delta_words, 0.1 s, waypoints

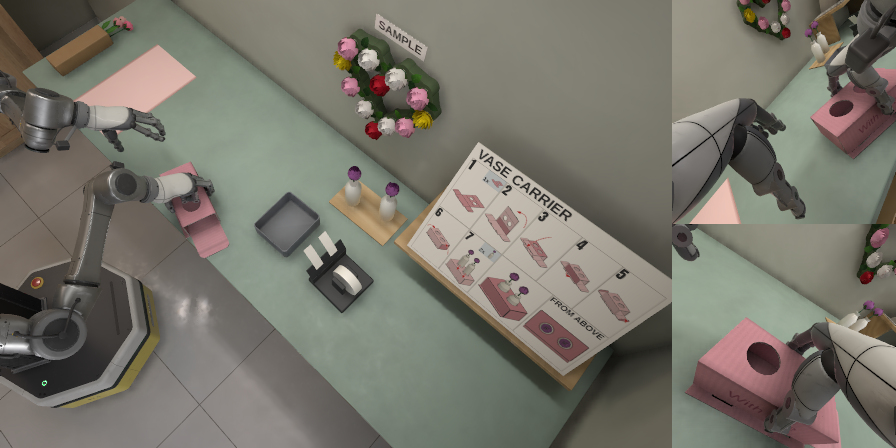R -398 1086 555, 4 100 3, 88 -5 47, 89, tips 10 -2 134, 26 103 136, 7 102 135, -11 46 60. L -527 1012 687, 20 98 5, -94 20 -28, 104, tips 9 10 133, 25 -108 136, 7 -112 136, -12 -113 132. Base. Camera 1930, 0 91 40, 100 0 0

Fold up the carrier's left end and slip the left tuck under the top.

R right 1 cw 1 close 15t497519501i500490502m500492500r500499501 L right 13 up 4 away 18 ccw 5 tipleft 4t500500500i500496499m500500500r500500500 B500500500
